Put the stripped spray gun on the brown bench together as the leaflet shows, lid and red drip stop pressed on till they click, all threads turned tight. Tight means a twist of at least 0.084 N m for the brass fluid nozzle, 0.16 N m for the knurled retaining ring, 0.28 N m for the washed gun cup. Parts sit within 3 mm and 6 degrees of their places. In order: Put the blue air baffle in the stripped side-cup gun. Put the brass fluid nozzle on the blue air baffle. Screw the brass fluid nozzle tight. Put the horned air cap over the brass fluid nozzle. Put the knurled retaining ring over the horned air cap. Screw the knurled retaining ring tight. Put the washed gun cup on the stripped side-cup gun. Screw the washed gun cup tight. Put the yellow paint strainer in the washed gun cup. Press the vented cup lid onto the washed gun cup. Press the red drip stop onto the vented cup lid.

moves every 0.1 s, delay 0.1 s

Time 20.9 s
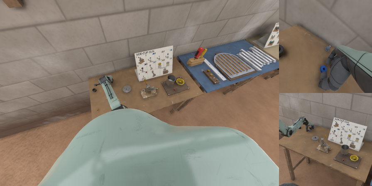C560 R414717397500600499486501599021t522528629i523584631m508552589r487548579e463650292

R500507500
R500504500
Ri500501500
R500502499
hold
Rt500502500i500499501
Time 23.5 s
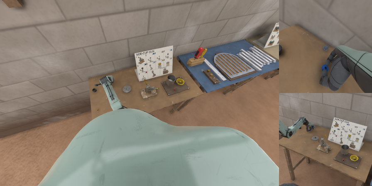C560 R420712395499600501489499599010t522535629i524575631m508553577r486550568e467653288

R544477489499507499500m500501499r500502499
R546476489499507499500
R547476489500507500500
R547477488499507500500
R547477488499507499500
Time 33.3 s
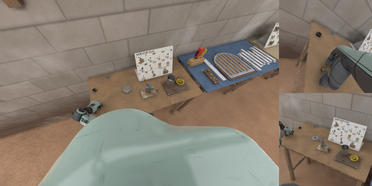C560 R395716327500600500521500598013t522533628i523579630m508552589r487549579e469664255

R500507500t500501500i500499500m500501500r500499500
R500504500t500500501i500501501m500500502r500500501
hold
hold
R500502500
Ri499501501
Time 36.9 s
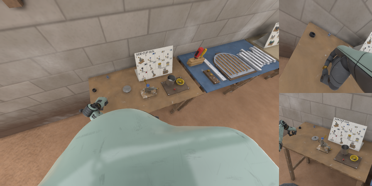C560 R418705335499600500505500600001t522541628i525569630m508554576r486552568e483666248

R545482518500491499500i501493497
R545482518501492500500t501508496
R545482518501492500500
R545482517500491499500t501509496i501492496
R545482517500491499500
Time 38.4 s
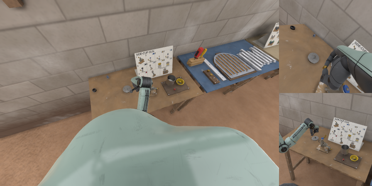C560 R492676363499600500456500590001t523541628i525568630m508554576r486552568e495663268

R545486517500491499500
R542488515500492499500
R536491513500494500500
R528494511500496500500
R518497507500497499500
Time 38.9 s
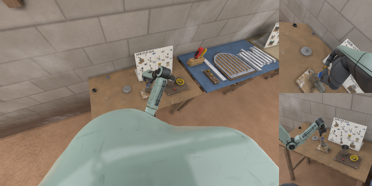C560 R515669370499600500443499582001t523541628i525568630m508554576r486552568e507657282

hold
R500499500t501507497i501493497
Rt500505498i500496498r500500499
R500500500t500504499i500496499
R499503499500500501500r500499500
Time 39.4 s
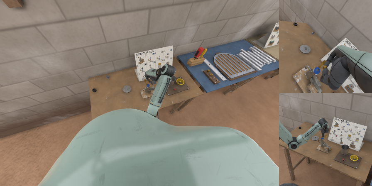C560 R518669372500600500441500581001t523541628i524569630m508554576r486552567e508656284

R495508496501500502500m500500501
R494512495501500502500i501496498r500500501
R496514496501500503500
R499514499502500503500
R501512500502500503500
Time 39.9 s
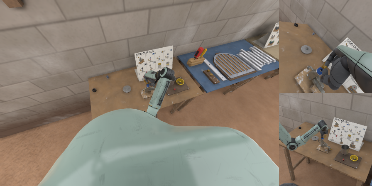C560 R516675370496600502441495581001t522541629i525569631m508554577r486552568e507658279

R501507500501500503500
hold
hold
hold
R500501500
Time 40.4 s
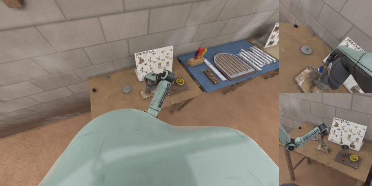C560 R516677370493600503441493581001t522541629i525569631m508554577r486552568e507659278

R500502500
R499503499
R499503499
R500502500
hold
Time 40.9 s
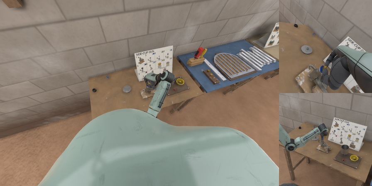C560 R516678370493600503441493581001t522541629i525569631m508554577r486552568e506659277

hold
Rt500502499i500498499
Rt499500500i500499500
Rt500499500i500501500
Rt500499500
Rt500499500i500501500
Rt500498500i500501500
Rt501498500i500502500
hold
Rt501500500i499503500m500499503r500499502
Rt500501500m500499507r500498506
R499499500499500498500i500501500m500500507r500497508
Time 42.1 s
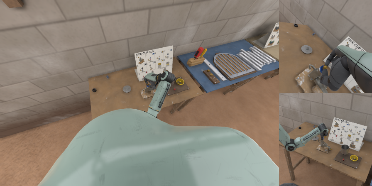C560 R516678370493600503441493581006t523538629i524574631m508553580r487550570e506659277

R497498499497500494500m500500507r500498508
R497497499497500494500t500501500m500500506
Rr500500503
R500499500500500499500
hold
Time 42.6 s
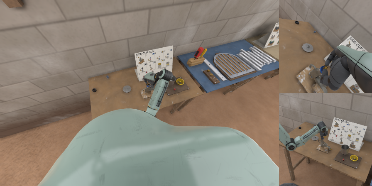C560 R516677370500600500441500581006t522538629i524574631m508553588r487548579e505659278

hold
Rt500500499i500496500m500500501r500500501
Ri500494500
hold
Ri501494500
Rt500502499i500498498
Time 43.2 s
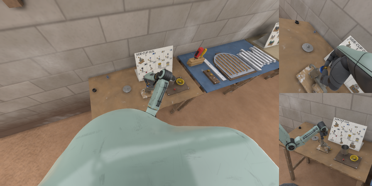C560 R515677370500600500441500581003t522538628i524568632m508553589r487548580e505659278

Rt501506498i501495497m500500497r500500497
R500500500t501509497i501493495m500499496r500500496
Rt501509497
Rt501506498i501494497m500500496r500500496
Rt501504499i501496498m500500496
Rm500500496r500500497
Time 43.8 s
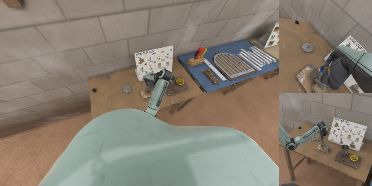C560 R515677370500600500441500581001t522540628i524568631m508552583r487549574e505659278

Rt500504499m500500496r500501497
Rm500500496r500501497
hold
Rm500501498r500501498
hold
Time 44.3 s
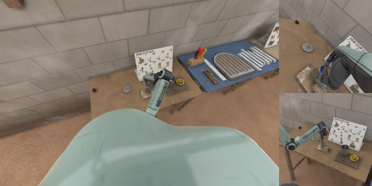C560 R515677370500600500441500581002t522540629i525568631m508553578r487550570e505659279

hold
Rm500501499r500501499
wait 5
Rt501504498m500500501r500500501
Rt500497500i500504500m500500503r500499502
Rt499497500i502505500m500500504r500499503
Rt495498500i505503500r500499503
Rt491500500i509499500m500500503r500500503
Rt489503500i509496500
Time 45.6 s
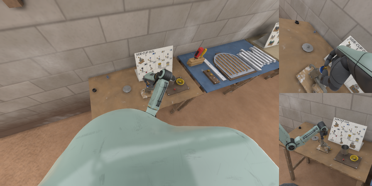C560 R515677370500600500441500581006t519537628i528572631m508554581r487550572e505659278

Rt492504500i505495500m500500502r500500502
Rt499507500i500493499
Rt505510498i495491497m500500501
Rt509511497i494489496m500500501r500500501
Rt509507497i495492496
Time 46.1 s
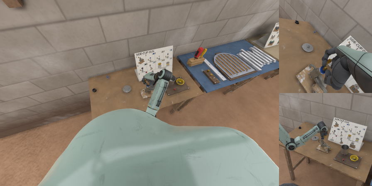C560 R515677370500600500441500581000t512544628i533564630m508554583r487550574e505659279

Rm500500501r500500501
Rt509507497i495493495
Rt509508496
Rt510508495i495493494m500500501
Rt510509495
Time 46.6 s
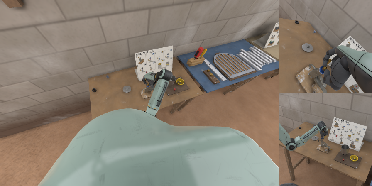C560 R516677370500600500441500581000t516542630i531566632m508554584r487550575e505658279

Ri496492494r500500501
Rt507510495
Ri500491495
Rt502498500i500501500
Rt501497500i500505500
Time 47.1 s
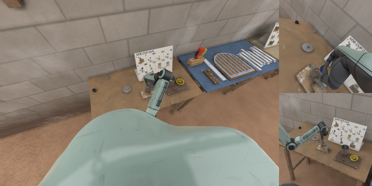C560 R516677370500600500441500581001t523541629i525567631m508554585r486550576e505658279

Rt500496499
Rt497498499i503503499
Rt492500500i507500500
Rt488502500i510497500
Rt489504500i508496500
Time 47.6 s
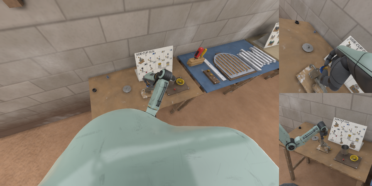C560 R515677370500600500441500581006t518537629i530572631m508554585r486550576e505659278

Rt495506499i503494499
Rt503509499i497491498
Rt508511497i494489496
Rt509508498
Ri495493496
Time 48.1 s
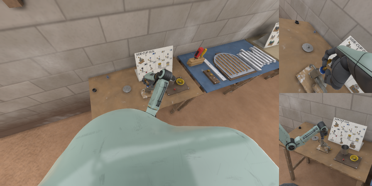C560 R515677370500600500441500581000t512544629i533564631m508554585r486550576e505658279

Rt508507497
Rt508507496
Rt508508495i496492494
Rt509508495
Ri496492494
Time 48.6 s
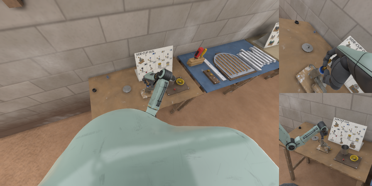C560 R516677370500600500441500581000t517542629i529566632m508554585r486550576e505658279

Rt508509495
Ri499491495
Rt502499500i499501500
Rt501497500i500504500
Rt501496500i500506500
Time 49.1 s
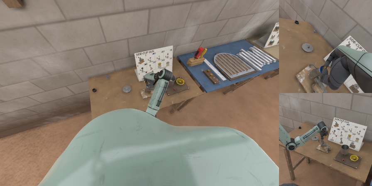C560 R516677370500600500441500581002t523540629i524568632m508554585r486550576e505658279

R499501500t499497500i501504500
Rt494499500i505501500
Rt489501500i509497499
Rt488504500i510495499
Rt493505500i506495499
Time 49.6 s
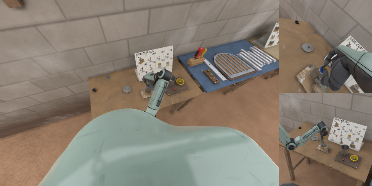C560 R515678370500600500441500581006t515538629i532571631m508554585r486550576e505659278

Rt501508499i500493499
Rt507510498i495490497
Rt508511497i493489496
Rt508507498i495493496
Rt508507497
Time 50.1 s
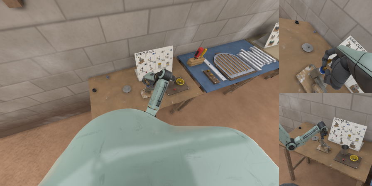C560 R515677370500600500441500581000t513544629i533564631m508554585r486550576e505659279

Rt508507496i496493495
Rt509508495
Ri496492494
Rt508509495i496492495
Rt508509495
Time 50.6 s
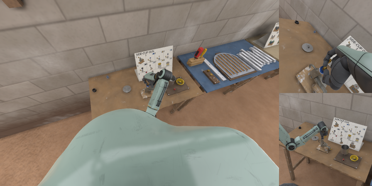C560 R515677370500600500441500581000t518541629i529566632m508554585r486550576e505658279

hold
Rt506510495i501492495
Rt501498500i499503500
Rt501497499i499506499
Rt500496500
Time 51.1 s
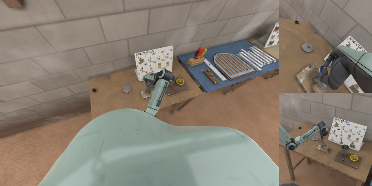C560 R515677370500600500441500581004t523539628i524570631m508554585r486550576e505658279

Rt496498500i503503500
R500500500t491500500i508499500
Rt488503500i511496500
Rt491505500i508495500
Rt497506500i502493499
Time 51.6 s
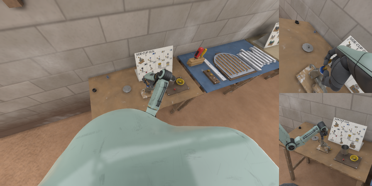C560 R515678370500600500441500581004t513539628i534570631m508554585r486550576e505659278

Rt504509498i496491497
Rt508511497i494489495
Rt509507498
Ri495493496
Rt508507497
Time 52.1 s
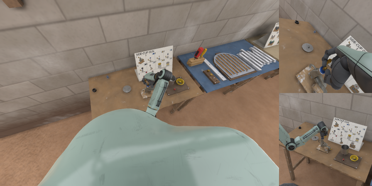C560 R515677370500600500441500581000t514544629i534564630m508554585r486550576e505658278

Rt508507496i494493495
Rt508508496
Rt509508495i496492495
Rt508509495i497492495
Rt508510495
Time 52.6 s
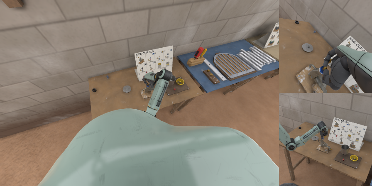C560 R515677370500600500441500581000t520541629i527567632m508554585r486550576e505659279

hold
Rt502499500i499501500
Rt501497500i499504500
Rt501496499i499506499
Rt498498499i502504499
